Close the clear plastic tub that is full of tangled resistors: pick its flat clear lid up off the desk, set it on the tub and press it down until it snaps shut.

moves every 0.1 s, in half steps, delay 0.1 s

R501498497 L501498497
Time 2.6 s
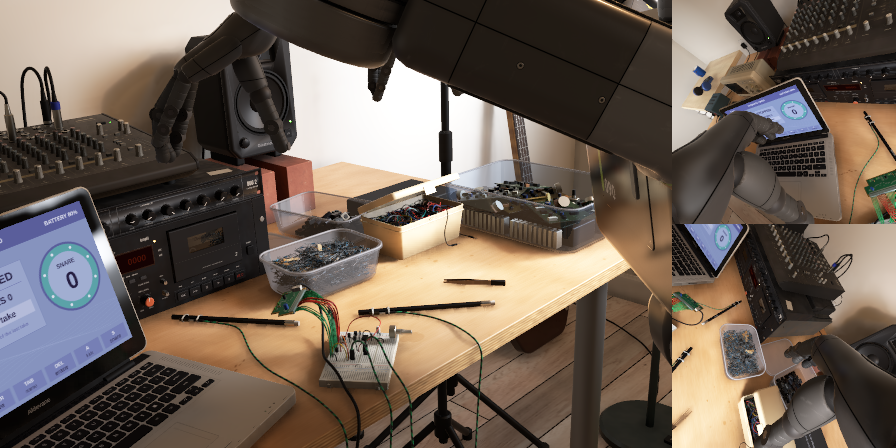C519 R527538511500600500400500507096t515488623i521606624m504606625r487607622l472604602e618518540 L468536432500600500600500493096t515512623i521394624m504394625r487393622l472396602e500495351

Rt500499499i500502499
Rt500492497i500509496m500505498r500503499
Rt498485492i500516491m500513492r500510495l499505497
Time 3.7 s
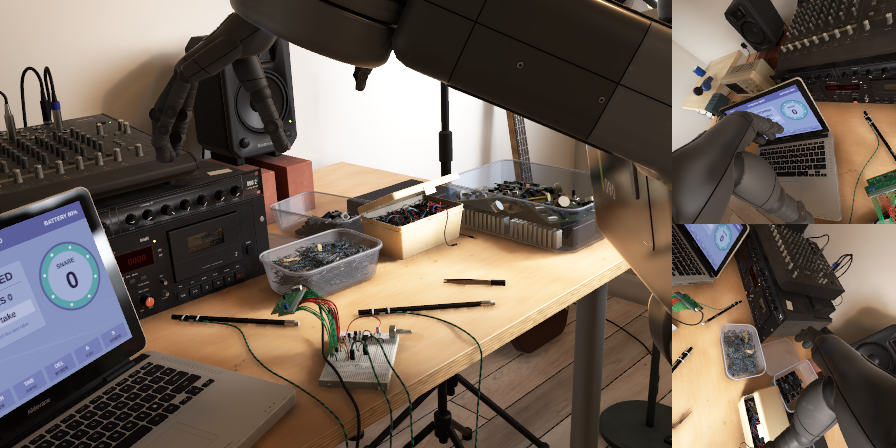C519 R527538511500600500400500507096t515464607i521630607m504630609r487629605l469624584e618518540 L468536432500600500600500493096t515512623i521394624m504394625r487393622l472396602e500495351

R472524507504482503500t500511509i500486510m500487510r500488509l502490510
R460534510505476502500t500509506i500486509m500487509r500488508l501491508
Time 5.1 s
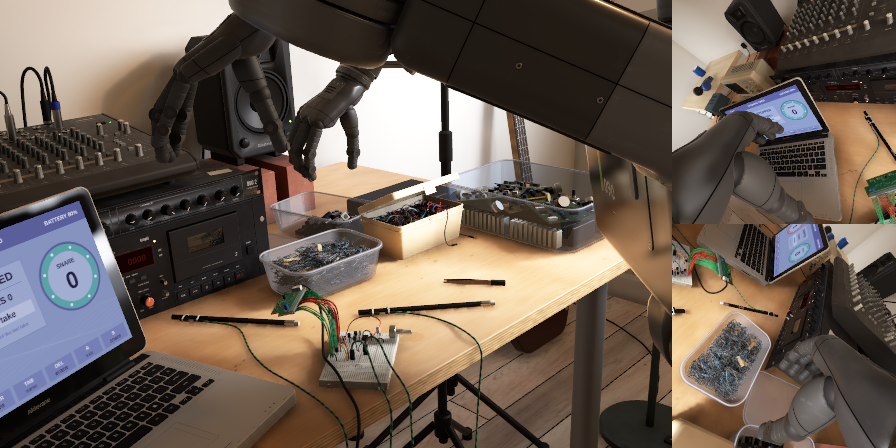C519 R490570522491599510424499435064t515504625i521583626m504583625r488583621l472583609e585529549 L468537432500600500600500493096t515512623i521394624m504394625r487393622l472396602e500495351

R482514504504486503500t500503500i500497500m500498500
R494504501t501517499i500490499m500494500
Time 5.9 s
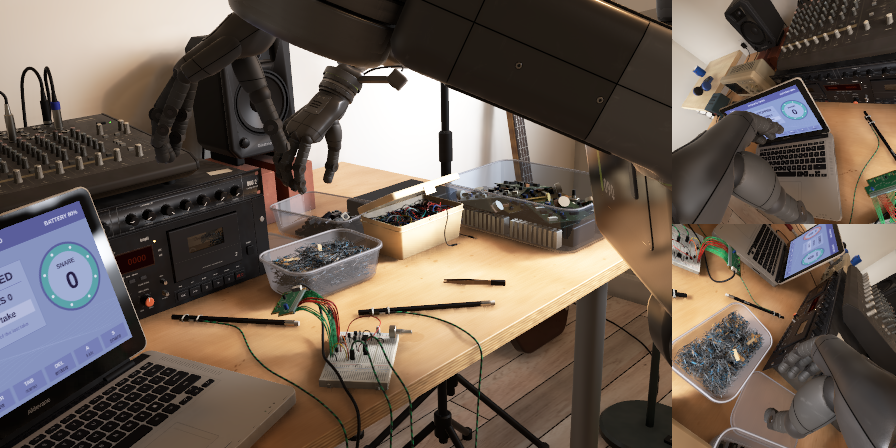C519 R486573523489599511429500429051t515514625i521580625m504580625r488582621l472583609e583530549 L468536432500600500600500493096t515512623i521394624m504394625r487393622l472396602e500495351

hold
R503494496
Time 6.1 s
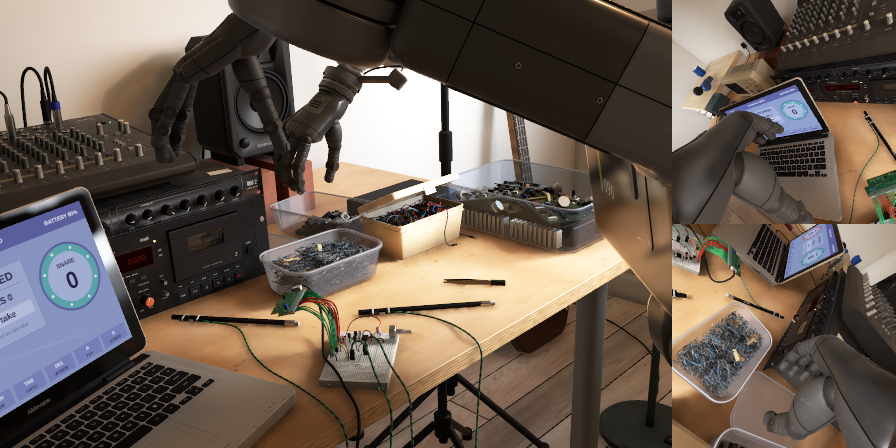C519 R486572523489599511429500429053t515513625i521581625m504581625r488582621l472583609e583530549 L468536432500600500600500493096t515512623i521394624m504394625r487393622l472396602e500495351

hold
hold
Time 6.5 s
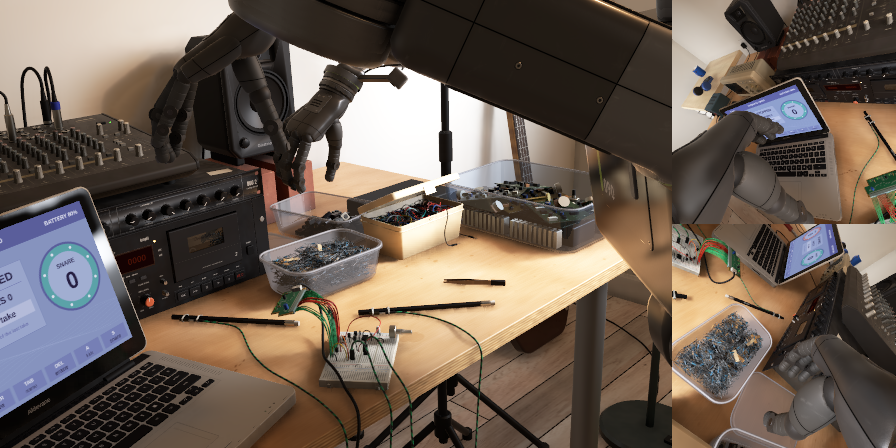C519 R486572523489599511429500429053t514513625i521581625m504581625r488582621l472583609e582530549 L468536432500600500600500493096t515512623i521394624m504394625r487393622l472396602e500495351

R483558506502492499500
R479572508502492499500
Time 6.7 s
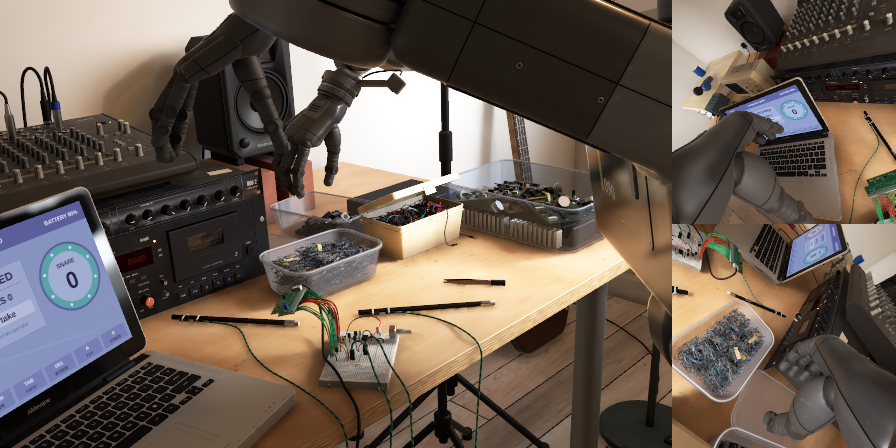C519 R485577524489599511431500428053t514513625i521581625m504581625r488582621l472583609e580531549 L468536432500600500600500493096t515512623i521394624m504394625r487393622l472396602e500495351

R482572509502494499500
R487562506500496500500
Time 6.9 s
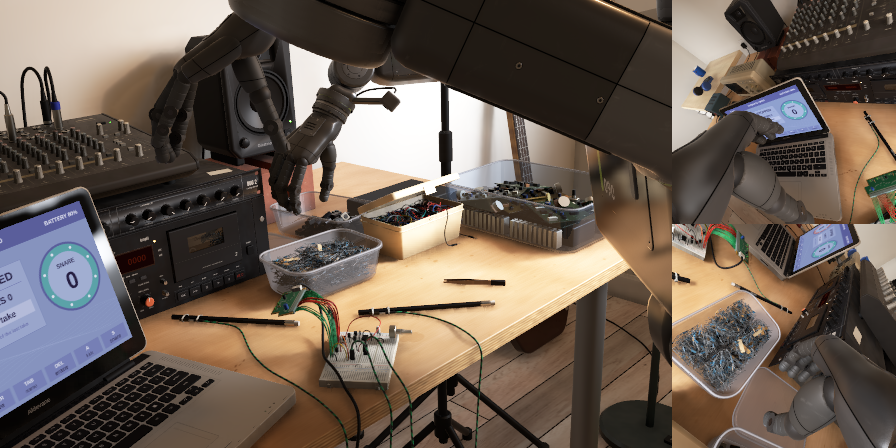C519 R482585525489599511433501426053t514513625i521581625m504581625r488582621l472583609e577533549 L468537432500600500600500493096t515512623i521394624m504394625r487393622l472396602e500495351

R491550504500496500500
R495540503
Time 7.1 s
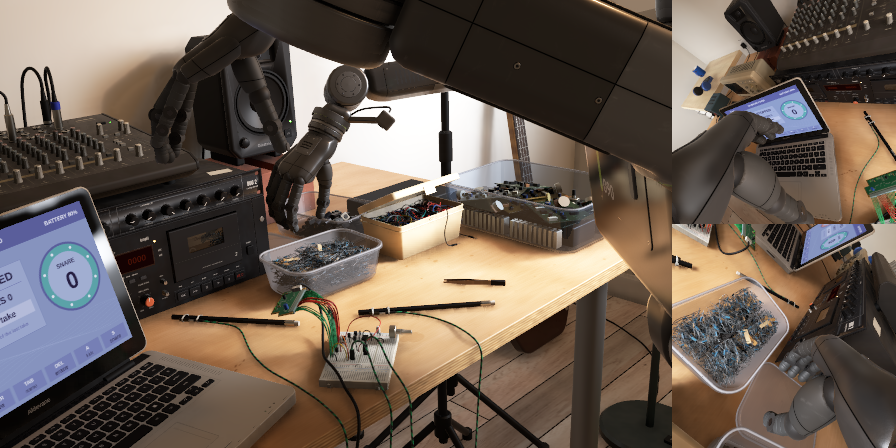C519 R481592526489599511434501425053t514513625i521581625m504581625r488582621l472583609e576535549 L468537432500600500600500493096t515512623i521394624m504394625r487393622l472396602e500495351

R498534501
R500526500
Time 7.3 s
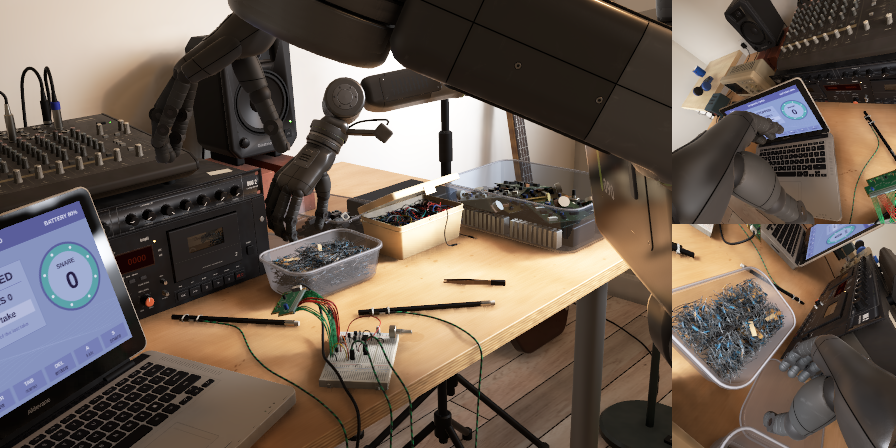C519 R480596526489599511435501424053t514513625i521581625m504581625r488582621l472583609e575536549 L468536432500600500600500493096t515512623i521394624m504394625r487393622l472396602e500495351

R500514500
hold
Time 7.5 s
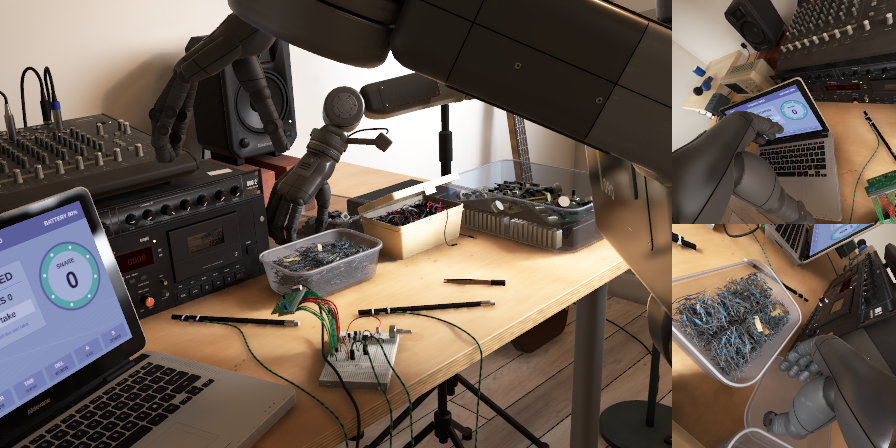C519 R480599526489599511435502424053t514513625i521581625m504581625r488582621l472583609e574537549 L468536432500600500600500493096t515512623i521394624m504394625r487393622l472396602e500495351

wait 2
R501500497
R502502499
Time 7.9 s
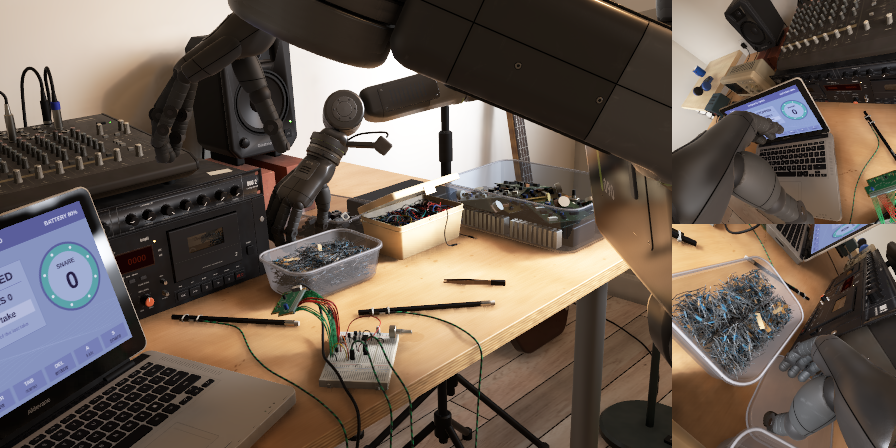C519 R480599526489599511435501424053t514513625i521581625m504581625r488582621l472583609e574537549 L468536432500600500600500493096t515512623i521394624m504394625r487393622l472396602e500495351

R502506499
R502506499
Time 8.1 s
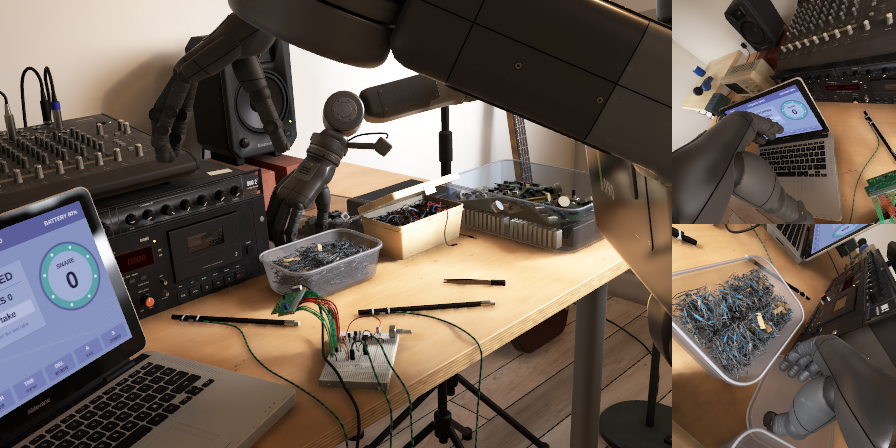C519 R480600526489599511435501424053t514513625i521581625m504581625r488582621l472583609e574537549 L468536432500600500600500493096t515512623i521394624m504394625r487393622l472396602e500495351

R501508497
R501506497
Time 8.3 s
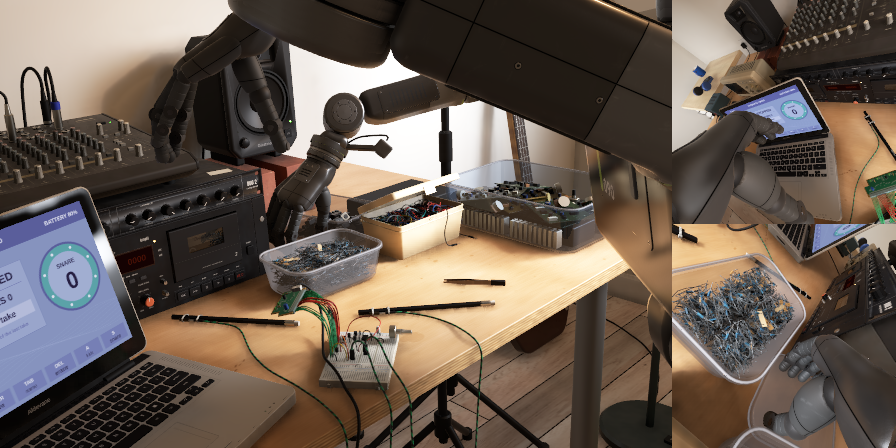C519 R480601526489599511435501424053t514513625i521581625m504581625r488582621l472583609e574537549 L468536432500600500600500493096t515512623i521394624m504394625r487393622l472396602e500495351

R501506497
R502506499
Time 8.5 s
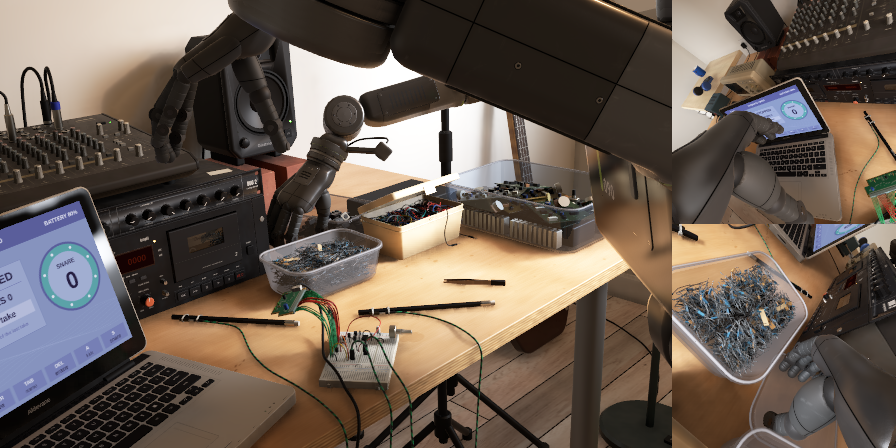C519 R480602526489599511435501424053t514513625i521581625m504581625r488582621l472583609e574537548 L468536432500600500600500493096t515512623i521394624m504394625r487393622l472396602e500495351

R502496499
R502496499
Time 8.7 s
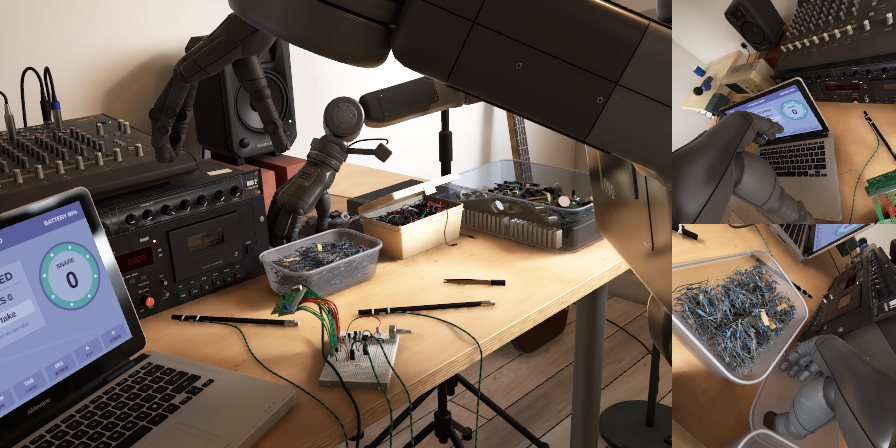C519 R480602526489599511435501424053t514513625i521581625m504581625r488582621l472583609e574537548 L468536432500600500600500493096t515512623i521394624m504394625r487393622l472396602e500495351

hold
hold
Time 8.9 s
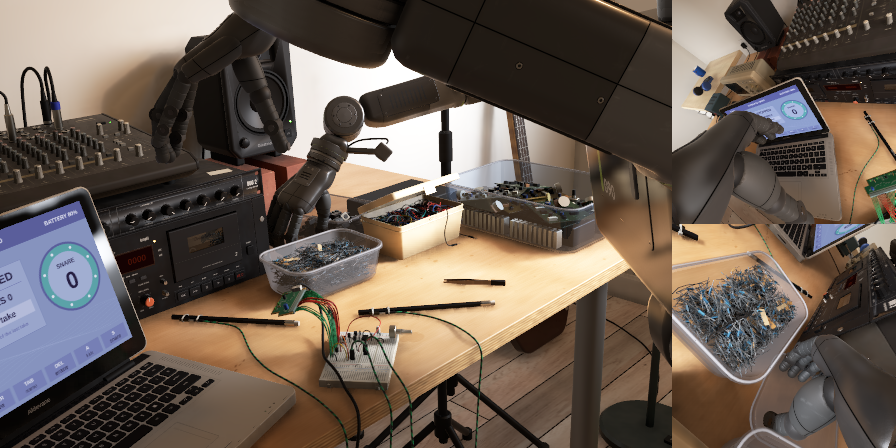C519 R480602526489599511435501424053t514513625i521581625m504581625r488582621l472583609e574537548 L468537432500600500600500493096t515512623i521394624m504394625r487393622l472396602e500495351

hold
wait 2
R503500496
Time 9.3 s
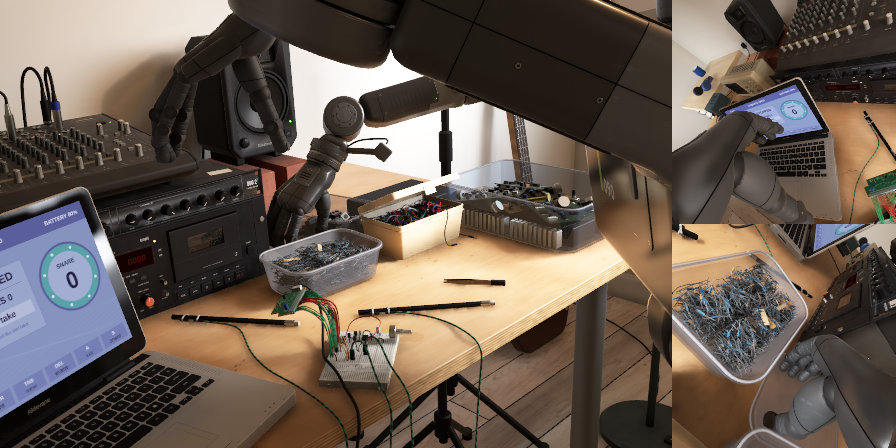C519 R480602526489599511435501424053t514513625i521581625m504581625r488582621l472583609e574537548 L468536432500600500600500493096t515512623i521394624m504394625r487393622l472396602e500495351

R505502496
R510504493
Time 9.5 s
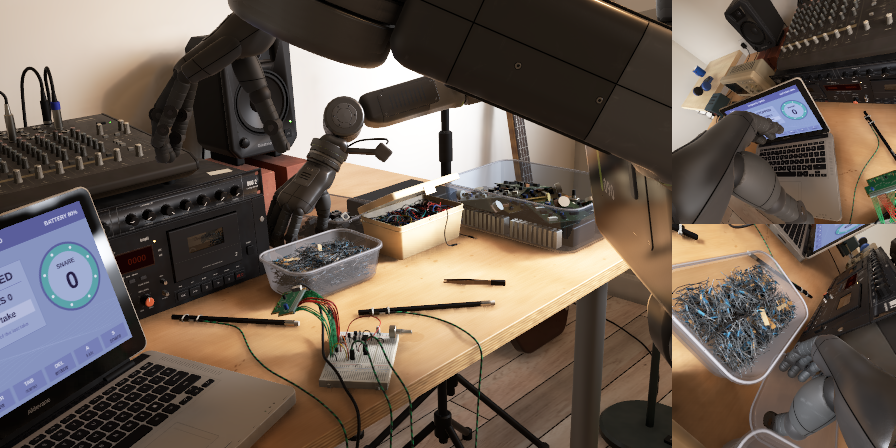C519 R480602526489599511435501424053t514513625i521581625m504581625r488582621l472583609e574537548 L468536432500600500600500493096t515512623i521394624m504394625r487393622l472396602e500495351

R515504489
R520504482i501500501
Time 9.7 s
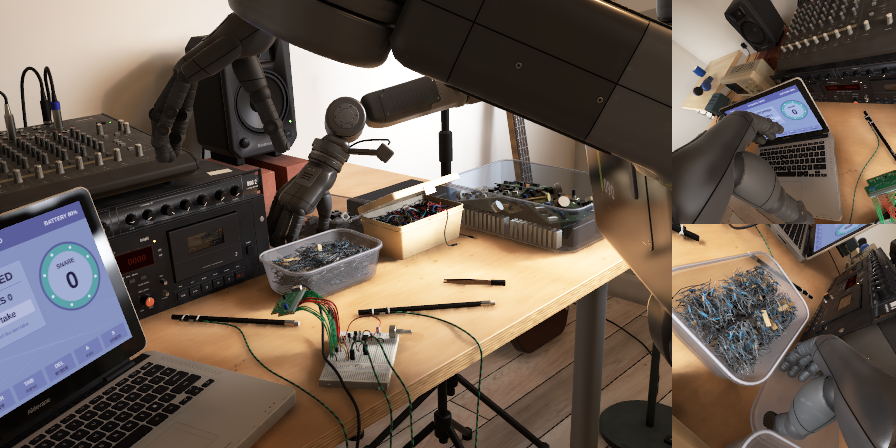C519 R481602525489599511434501424053t514513625i520581625m504581625r488582621l472583609e575537549 L468536432500600500600500493096t515512623i521394624m504394625r487393622l472396602e500495351

R525504477i502500501
R526504476
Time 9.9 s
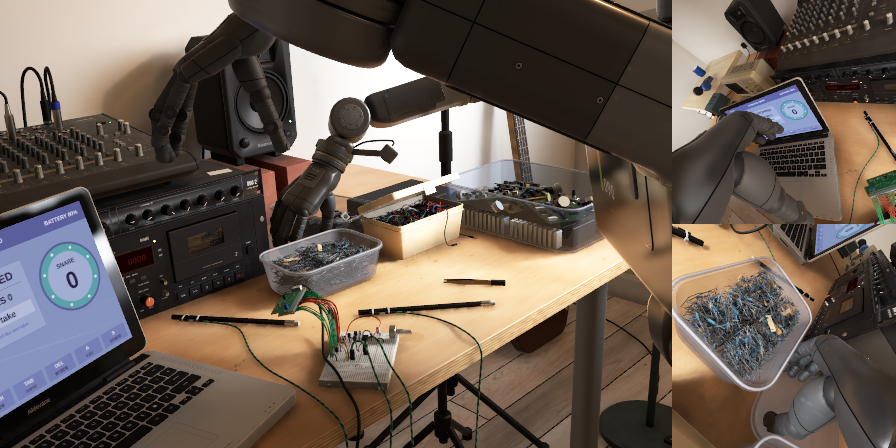C519 R483602524488599511434501425053t514513625i520581625m504581625r488582621l472583609e576536549 L468536432500600500600500493096t515512623i521394624m504394625r487393622l472396602e500495351

R528504476
R528504476
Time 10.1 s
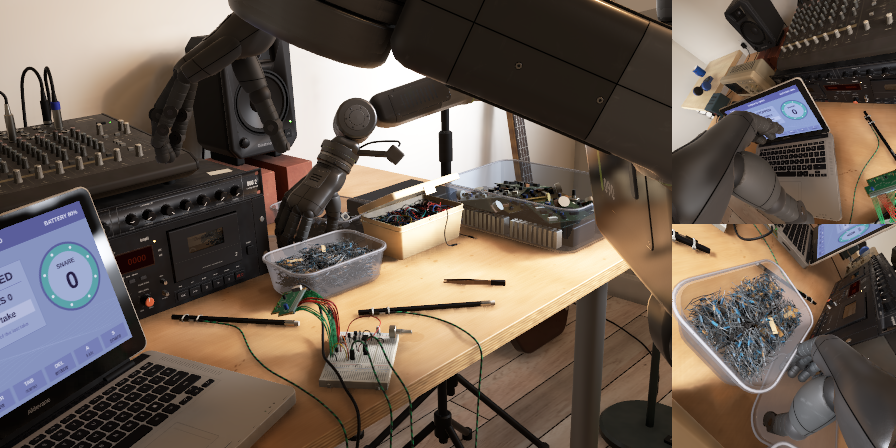C519 R485602521488599511434501425053t514513625i520581626m504581625r488582621l472583609e578535549 L468536432500600500600500493096t515512623i521394624m504394625r487393622l472396602e500495351

R528506476i502500500
R528504476
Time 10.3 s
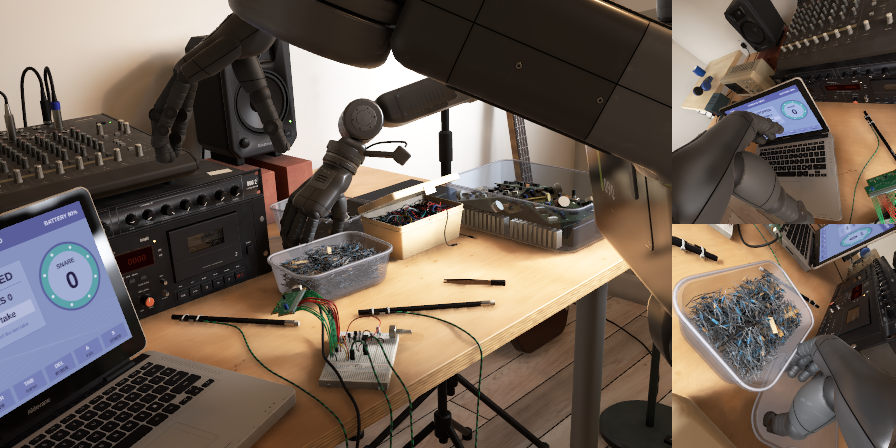C519 R487602519488599511434500425053t514513625i520580626m504581625r488582621l472583609e580534549 L468536432500600500600500493096t515512623i521394624m504394625r487393622l472396602e500495351

R530504475i503501500
R530504475
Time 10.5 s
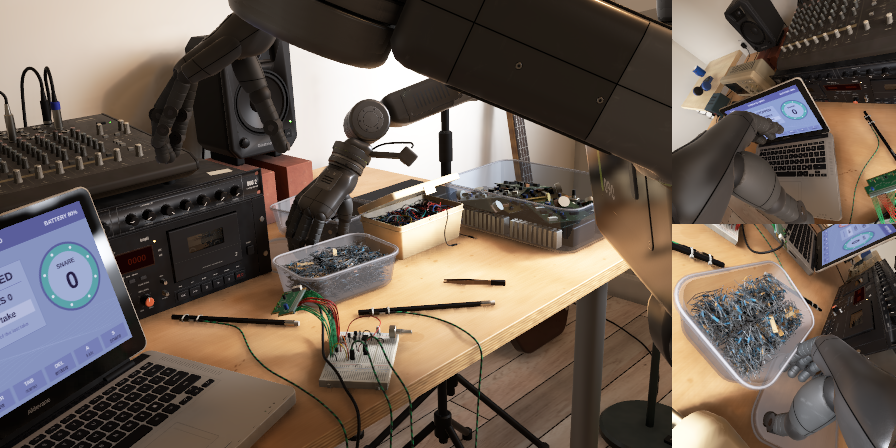C519 R490602517488599511434500425053t514513625i521580625m504581625r488582621l472583609e582532549 L468537432500600500600500493096t515512623i521394624m504394625r487393622l472396602e500495351

R529504477
R528504476502500499500
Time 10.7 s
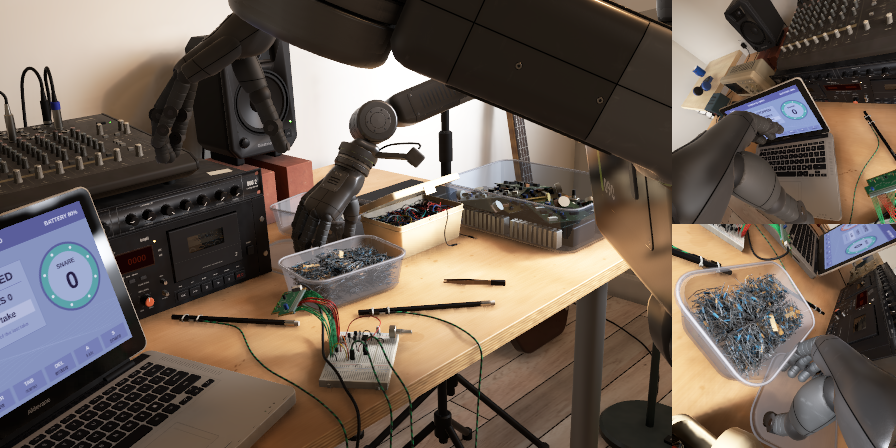C519 R492602515488599511434500425053t514513625i522581625m504581625r488582621l472583609e583531549 L468536432500600500600500493096t515512623i521394624m504394625r487393622l472396602e500495351

R527504474
R527504474501502497500
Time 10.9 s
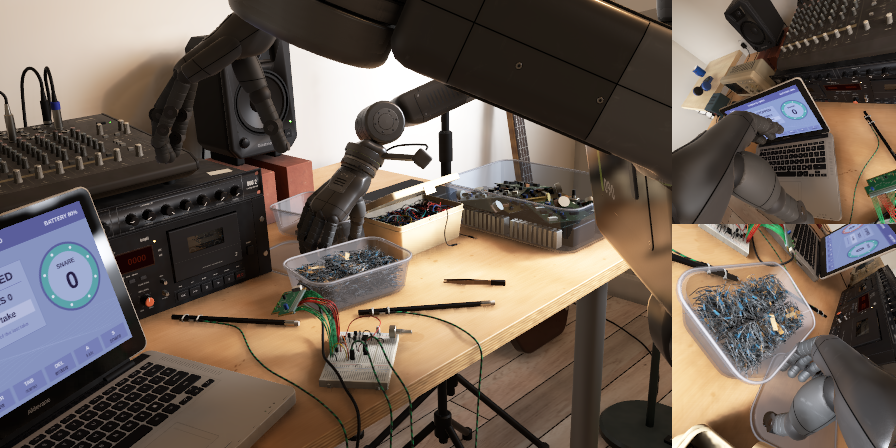C519 R495602513488599511434500425053t514513625i522581625m504581625r488582621l472583609e585530549 L468536432500600500600500493096t515512623i521394624m504394625r487393622l472396602e500495351

R527504472501506497500i501500500
R525504473501506497500
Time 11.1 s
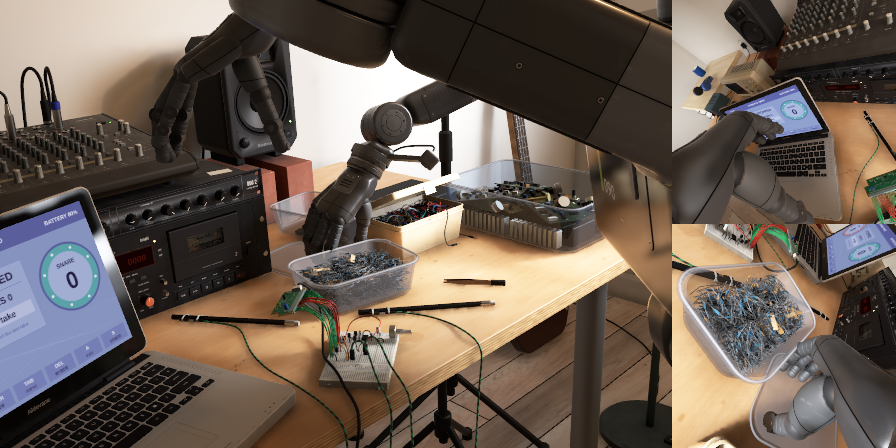C519 R497602510488599511432501427053t514513625i522581625m504581625r488582621l472583609e586529549 L468536432500600500600500493096t515512623i521394624m504394625r487393622l472396602e500495351

R524504471501506497500
R521504475501506497500
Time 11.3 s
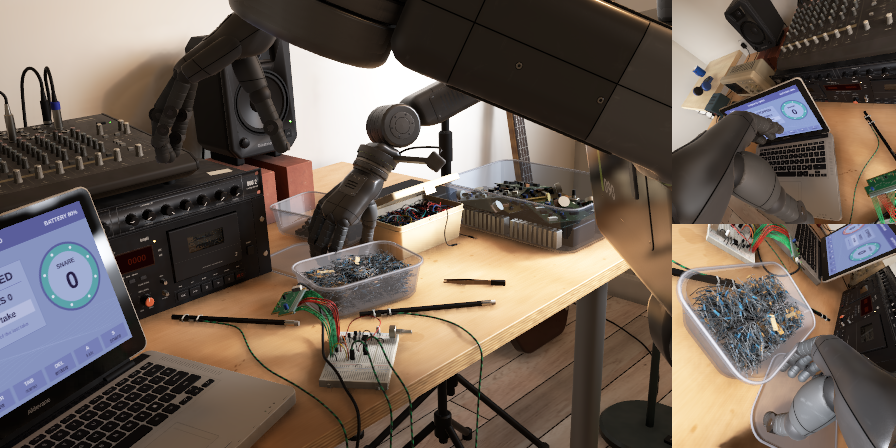C519 R499602508489599512430501428053t514513625i521580625m504581625r488582621l472583609e587528549 L468536432500600500600500493096t515512623i521394624m504394625r487393622l472396602e500495351

R518504478502506499500i501501501
R513504485502504499500i501502501
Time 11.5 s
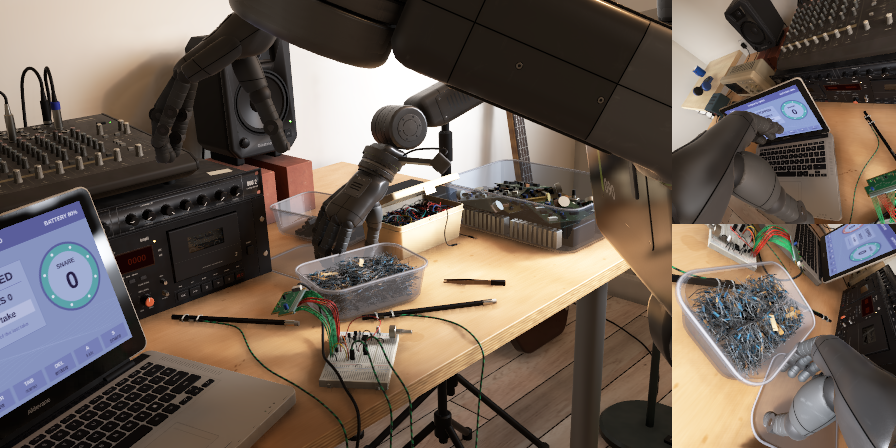C519 R500602506489599512428501430053t514513625i521580625m504581625r488582621l472583609e588528549 L468536432500600500600500493096t515512623i521394624m504394625r487393622l472396602e500495351

R510504489
R507504492501500497500
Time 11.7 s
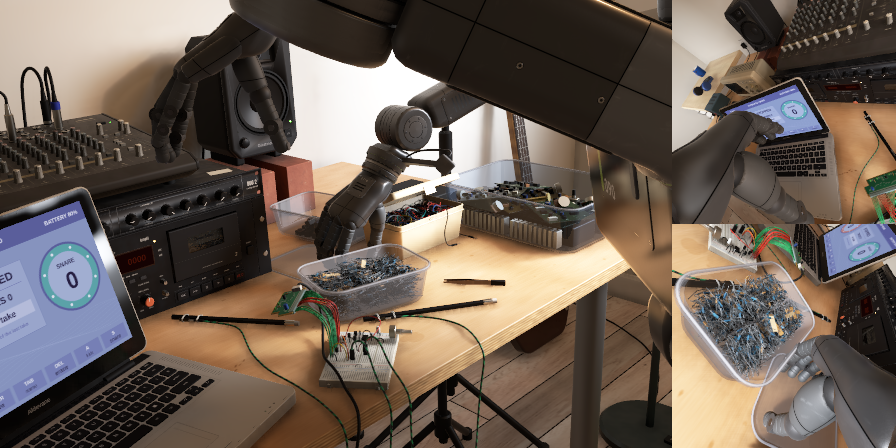C519 R501602505489599512428500431053t514513625i521580626m504581625r488582621l472583609e588527549 L468536432500600500600500493096t515512623i521394624m504394625r487393622l472396602e500495351

hold
Ri501502500
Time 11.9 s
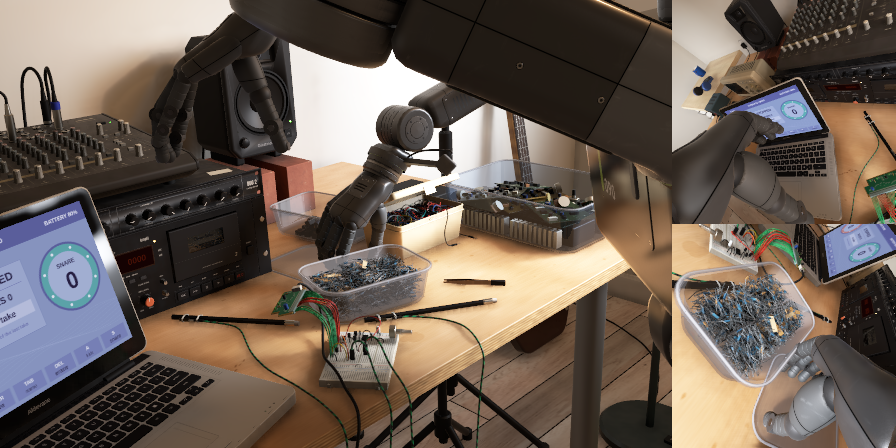C519 R501602505489599512428500431053t514513625i521581626m504581625r488582621l472583609e588527549 L468536432500600500600500493096t515512623i521394624m504394625r487393622l472396602e500495351

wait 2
R504496498
R504488498
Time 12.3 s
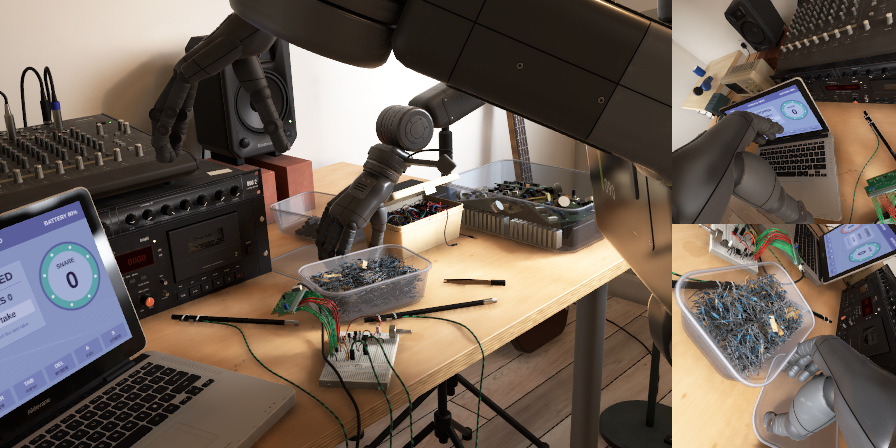C519 R502602505490599512428501431054t514513625i521582626m504581625r488582621l472583609e588527549 L468536432500600500600500493096t515512623i521394624m504394625r487393622l472396602e500495351

R501484497
R499486498
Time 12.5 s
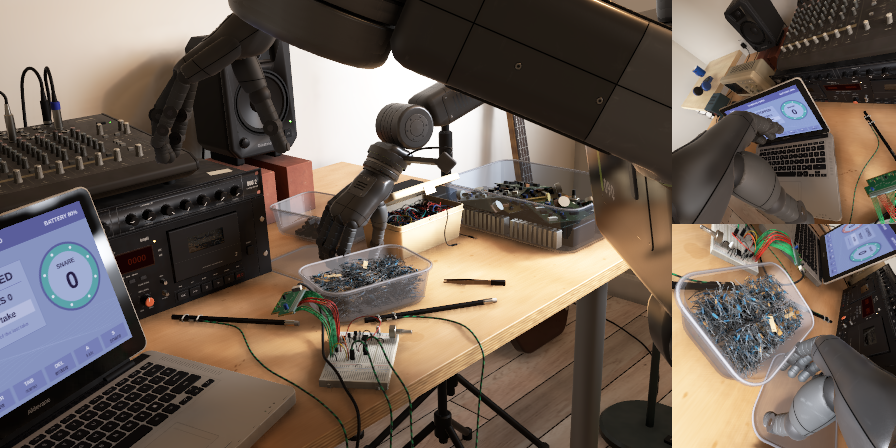C519 R501601505490599512428501431054t514513625i522582626m504581625r488582621l472583609e588527549 L468536432500600500600500493096t515512623i521394624m504394625r487393622l472396602e500495351

R495492503i499499500
R491496509t501497500i499502500m500503500r500503500l500503500
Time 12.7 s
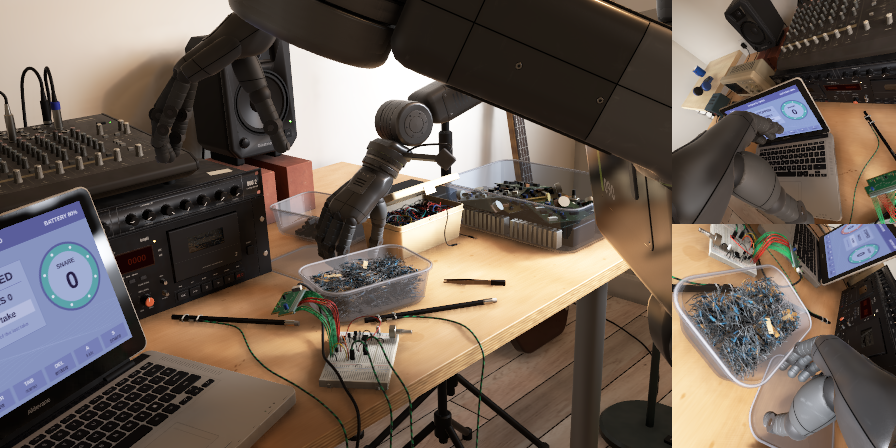C519 R501600505490599512428501431054t514513625i522582626m504581625r488582621l472583609e588527549 L468536432500600500600500493096t515512623i521394624m504394625r487393622l472396602e500495351

R484498514498498501500t501491500i499507500m500509500r500509500l501505500
R479498517499496503500t500486500i500513500m500514500r500514500l501509499
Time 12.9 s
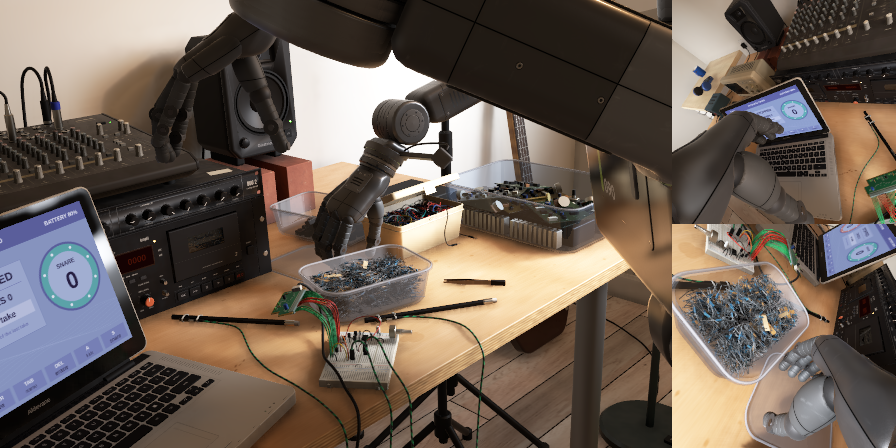C519 R500600506490599512428501431056t515511625i521583626m504582625r488583621l472585609e588527549 L468536432500600500600500493096t515512623i521394624m504394625r487393622l472396602e500495351

R474498521499496503500t500483500i500516500m500517500r500516500l500511497
R474500524t500483498i500517498m500518500r500516500l500512495
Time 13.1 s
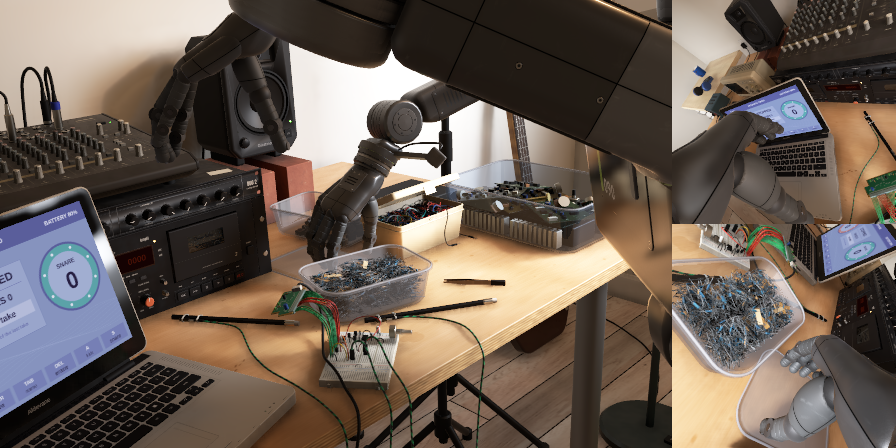C519 R497600509489599511429500429081t515499625i521595626m504594626r487595622l473593608e586529549 L468536432500600500600500493096t515512623i521394624m504394625r487393622l472396602e500495351

R474500524498498501500t500483495i500516495m500518497r500517497l499517491
R476500520498496501500t500483493i500516492m500516494r500517493l499518488
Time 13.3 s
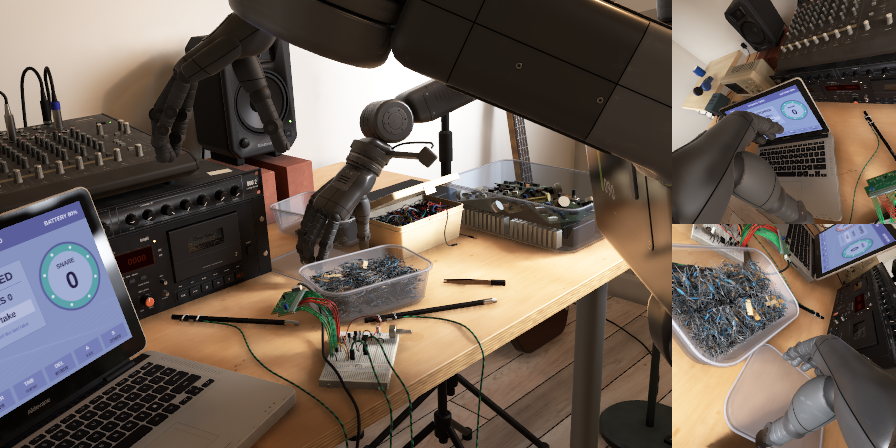C519 R494600511489599511430500429096t515489623i521605624m504606625r487606621l473602604e584530549 L468536432500600500600500493096t515512623i521394624m504394625r487393622l472396602e500495351

R479498517t503484491i500514492m500515491r500511494l500514490
R484498512501498502500t501489493i500510493r500509494
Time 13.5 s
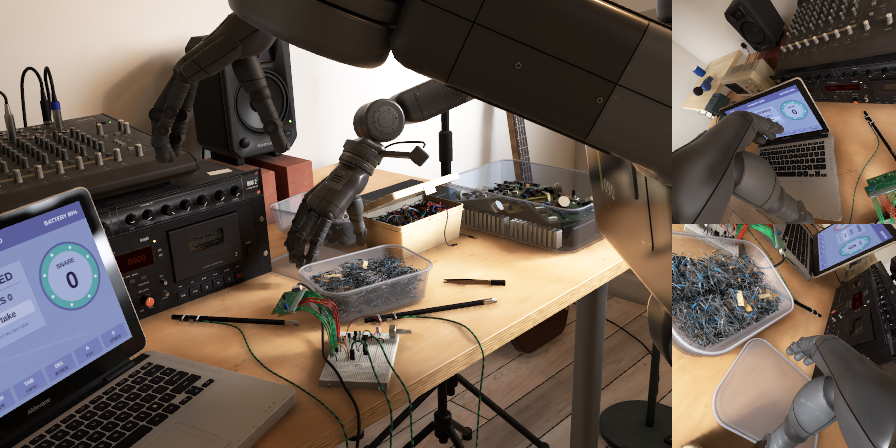C519 R491600513488599510431499428096t516478618i521615619m504616620r487615616l472612597e583531549 L468536432500600500600500493096t515512623i521394624m504394625r487393622l472396602e500495351

R489498510t499495496r500506496l500504496
R492500506l499503497
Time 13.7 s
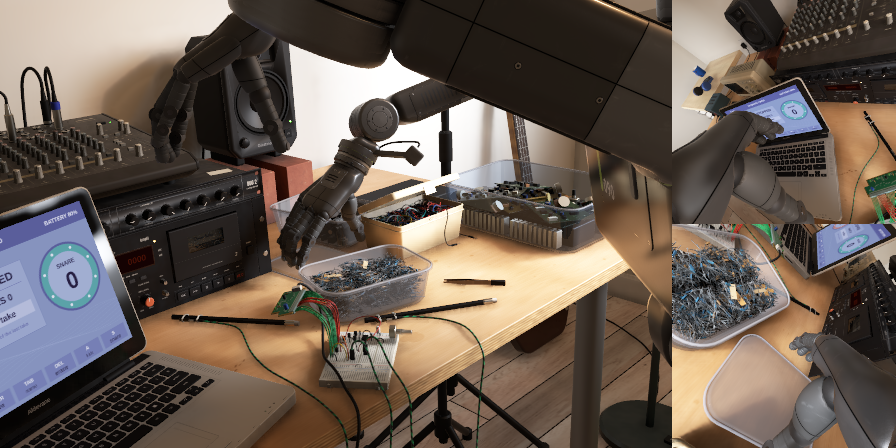C519 R490601515488599510431499427096t516473615i521619615m504621617r487619614l472615594e582532549 L468536432500600500600500493096t515512623i521394624m504394625r487393622l472396602e500495351

R497500504
R500502500
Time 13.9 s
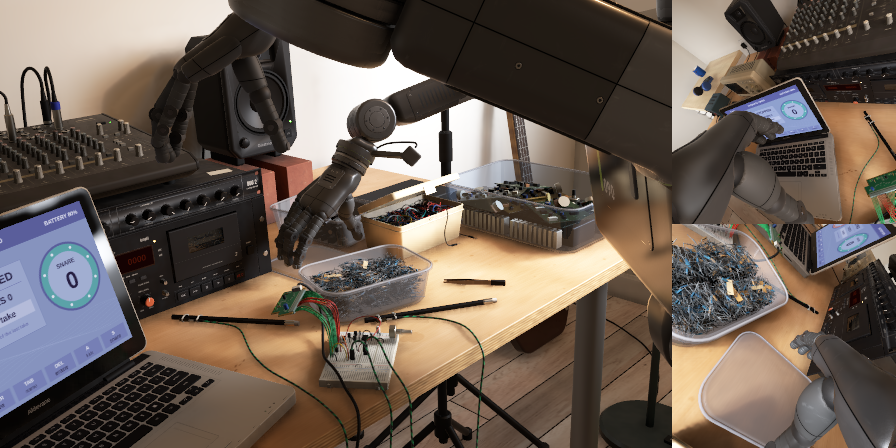C519 R489601515488599510431499427096t515473614i521620615m504621616r487621612l472614595e582532549 L468536432500600500600500493096t515512623i521394624m504394625r487393622l472396602e500495351

R502504499l499503497
R501504497
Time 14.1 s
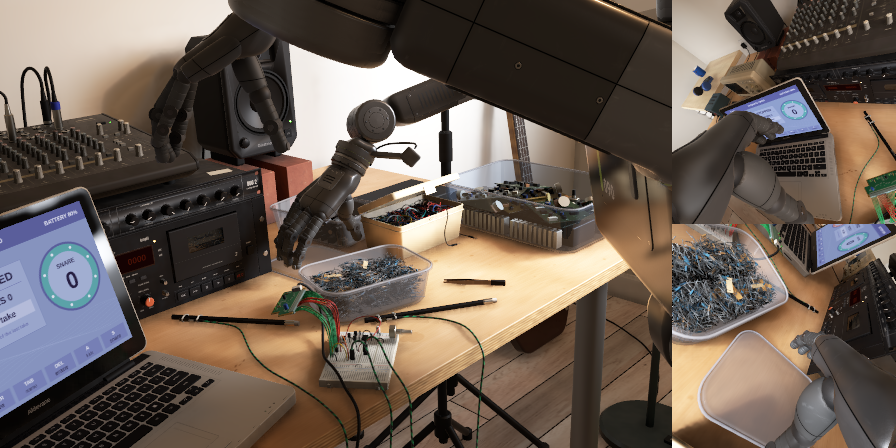C519 R489601515488599510431499427096t515473614i521620615m504621616r487621612l472615594e582532549 L468536432500600500600500493096t515512623i521394624m504394625r487393622l472396602e500495351

R501504497
R503504496
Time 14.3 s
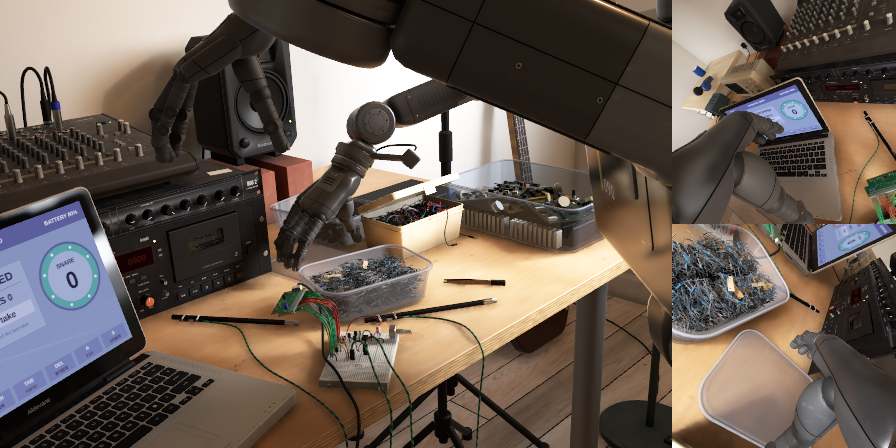C519 R489602515488599510431499427096t515473614i521620615m504621616r487621612l472615594e581533549 L468536432500600500600500493096t515512623i521394624m504394625r487393622l472396602e500495351

R504506498
R502504499
